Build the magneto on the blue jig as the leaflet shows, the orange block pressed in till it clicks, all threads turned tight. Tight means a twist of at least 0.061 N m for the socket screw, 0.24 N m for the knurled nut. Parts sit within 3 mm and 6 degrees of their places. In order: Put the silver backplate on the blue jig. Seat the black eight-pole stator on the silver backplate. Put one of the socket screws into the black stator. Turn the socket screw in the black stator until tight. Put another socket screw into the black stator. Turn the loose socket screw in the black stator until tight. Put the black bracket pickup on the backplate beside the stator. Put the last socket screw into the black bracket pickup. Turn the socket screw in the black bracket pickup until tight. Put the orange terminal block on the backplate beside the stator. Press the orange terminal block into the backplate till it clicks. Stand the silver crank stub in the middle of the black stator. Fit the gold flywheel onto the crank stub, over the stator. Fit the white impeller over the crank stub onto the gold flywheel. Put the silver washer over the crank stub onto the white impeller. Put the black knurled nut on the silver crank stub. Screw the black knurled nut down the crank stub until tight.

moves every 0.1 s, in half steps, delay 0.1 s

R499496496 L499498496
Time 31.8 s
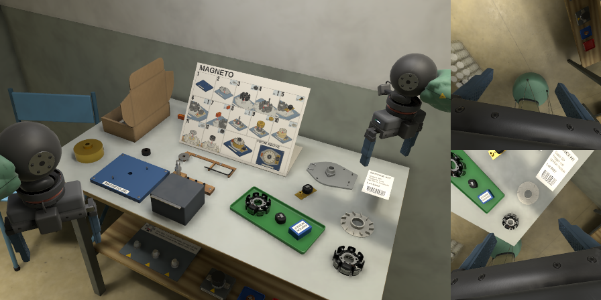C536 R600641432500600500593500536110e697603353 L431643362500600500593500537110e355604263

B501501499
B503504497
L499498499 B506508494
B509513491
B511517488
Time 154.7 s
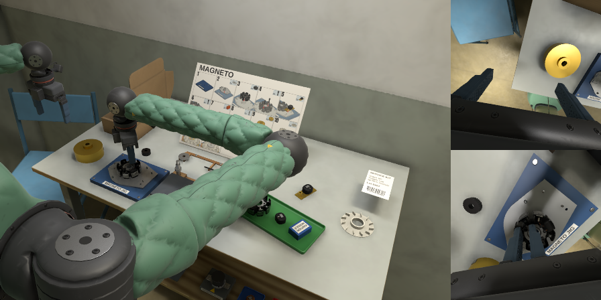C536 R429695493500600501560500420013e540639434 L359674523500600500590500457110e244619472

R500498497499402501500
R501500499500430500500
R500504497500462500500
R500506497
R500504497500496500500
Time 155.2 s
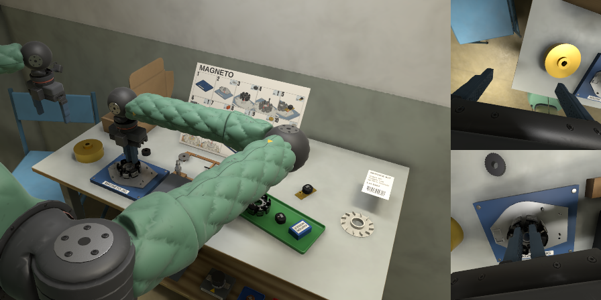C536 R429696493500600500593500463013e540637434 L359674523500600500590500457110e244619472

hold
R500498497
hold
hold
R501498499500500500487
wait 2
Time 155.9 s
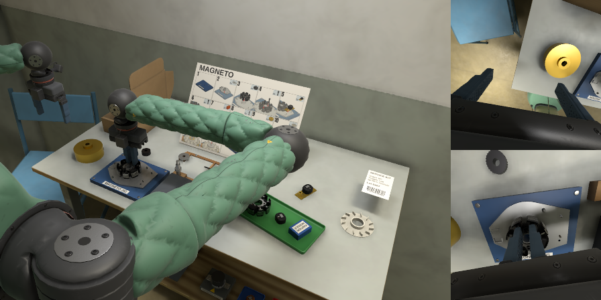C536 R429696493500600500593500463007e540638434 L359674523500600500590500457110e244619472

R500496497
R500496497503514500500
R500496497503554500500
R500496497500592500500
R500496497499606501500
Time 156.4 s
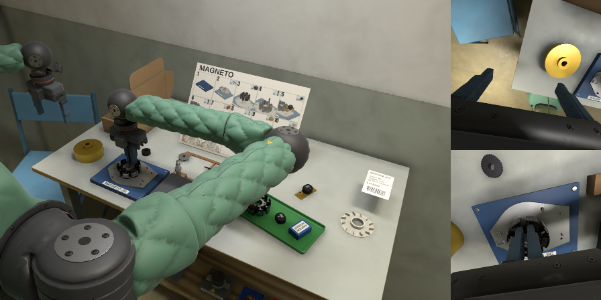C536 R429696493500600501580500440007e540640434 L359674523500600500590500457110e244619471

R500496497500608500500
R500496497500610500500
R500496497500608500500
R500496497501610501500
R500496497501608499500
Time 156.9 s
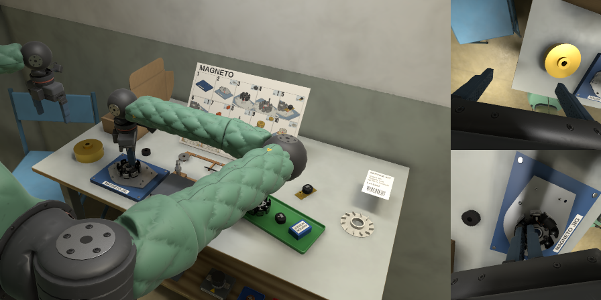C536 R429696493500600500482500402007e540645433 L359673523500600500590500457110e244619471

R500496497501610499500
R500496497500608500500
R501496499501610501500
R501496499500614500500
R500496497500612500500
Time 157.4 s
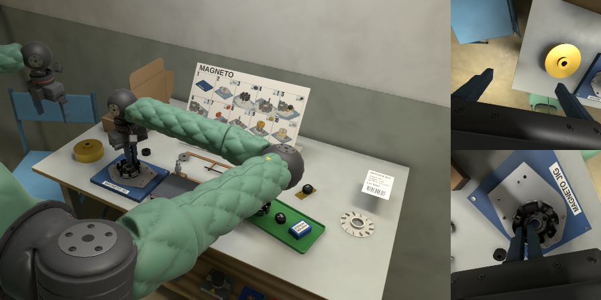C536 R429696493500600500411500454007e538652432 L359674523500600500590500457110e244619471

R500496497500616500500
R500496497501616499500
R500496497501612499500
R500496497500580500500
R500496497500534500500
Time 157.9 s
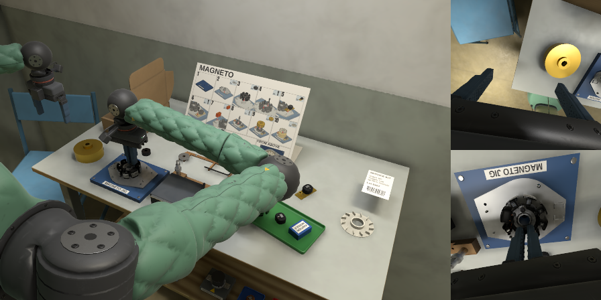C536 R429697493500600500418501557007e537660431 L359674523500600500590500457110e244619471

R500496497500508500500
hold
hold
R500496497500498500510
R500496497500500500506
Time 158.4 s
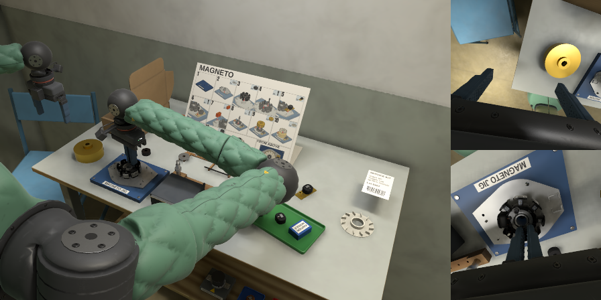C536 R429697493500600500420501560007e536660431 L359674523500600500590500457110e244619472

hold
R501496499
R501496499500498500500
R500492497500484500500
R502486496501462501500
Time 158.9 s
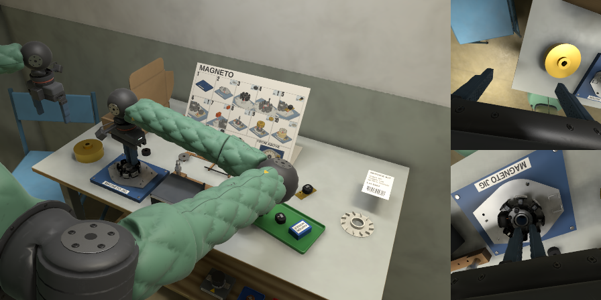C536 R429696493500600499415501553013e536660431 L359674523500600500590500457110e244619472

R502486496501432501500
R502492496500404500500
R500496497500390500500
R501496499500386500500
R501496499500386500500
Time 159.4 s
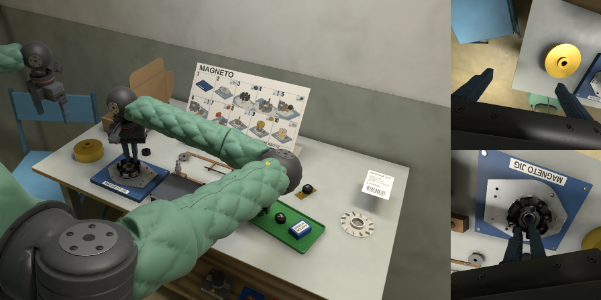C536 R429694493501600500406501465013e538652433 L359674523500600500590500457110e244619472

R501496499500388500500
R500498497500384500500
R500496497500386500500
R500498497500386500500
R501496499499386501500
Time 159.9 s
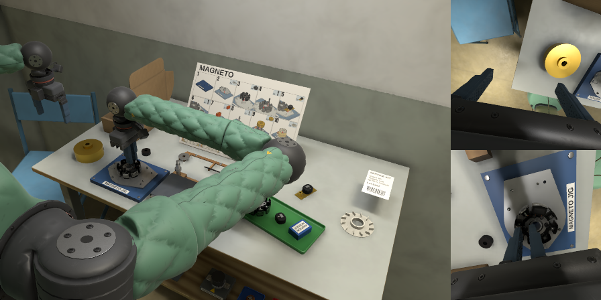C536 R429695493501600500473501404013e540645434 L359674523500600500590500457110e244619472

R500496497499386501500
R500498497500390500500
R500496497501392501500
R500496497501390501500
R502498496500392500500
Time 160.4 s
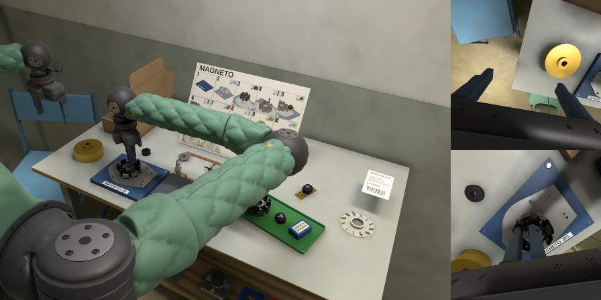C536 R429694493500600501569501428013e541639434 L359674523500600500590500457110e244619472

R500500497500418500500
R500502500500452500500
R501506499500478500500
R501506499
hold
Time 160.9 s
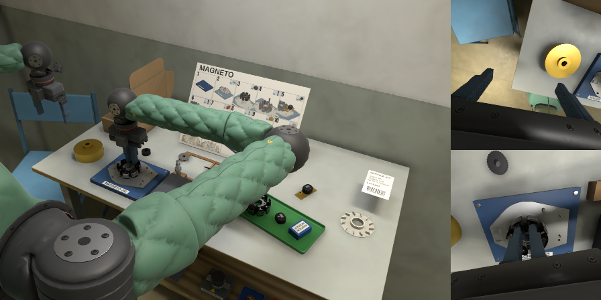C536 R429696493500600500593500463013e541638434 L359674523500600500590500457110e244619472

R500498497
hold
hold
R500498497500500500487
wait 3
R500496497500504500500
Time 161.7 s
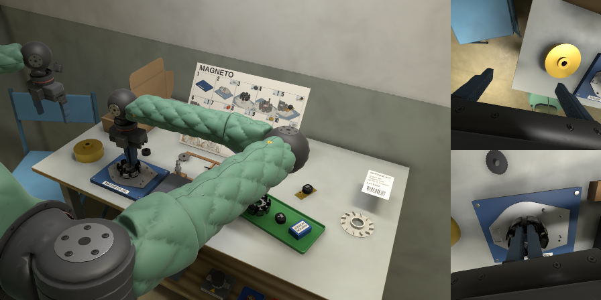C536 R429696493500600500593500463007e540638434 L360674523500600500590500457110e244619472

R500496497500536500500
R500496497500578500500
R501496499500602500500
R501496499500610500500
R500496497501610499500
